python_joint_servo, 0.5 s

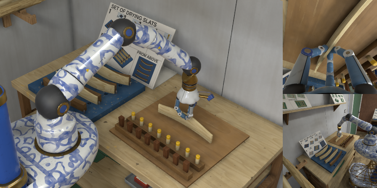R joints -1 60 -28 77 32 50 145, 600 -152 65, 1 1 -100, -100 1 -1, 4, tips 0 -14 146, 5 5 145, -8 5 145. Torso joints 561. Base. Camera -576 -957 1240, 59 53 -60, 68 -73 2
arm.servo_j([-0.010, 1.053, -0.484, 1.345, 0.566, 0.877, 2.522])
arm.gripper.move(0.004)
arm.move_thumb(0.000, -0.014, 0.146)
arm.move_index(0.005, 0.005, 0.145)
arm.move_middle(-0.008, 0.005, 0.145)
torso.move(0.561)
base.move(0.000, 0.000, 0.000)

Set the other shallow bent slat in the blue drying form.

arm.servo_j([-0.056, 0.900, -0.527, 1.389, 0.507, 0.982, 2.510])
arm.gripper.move(0.000)
arm.move_thumb(0.000, -0.006, 0.142)
arm.move_index(-0.003, -0.002, 0.139)
arm.move_middle(-0.001, 0.000, 0.141)
